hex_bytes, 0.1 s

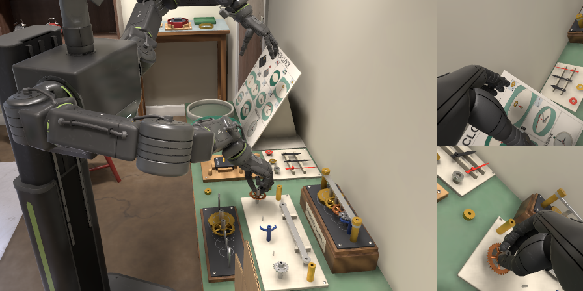R 100 638 922, 0 100 0, 99 0 11, 4, tips 14 32 104, 20 48 104, 5 49 105, -8 34 52, -18 34 46. L 118 381 1277, 0 100 0, -95 0 32, 81, tips 13 10 103, 18 -89 104, 3 -90 105, -11 -90 102, -24 -88 86. Base. Camera 694, 0 48 88, 100 0 0

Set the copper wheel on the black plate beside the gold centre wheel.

7EF7F0770800800800FFF800800800800800800800800800800800800800800800800800800800800800000800800800800800800800800800800800800800800800800800800
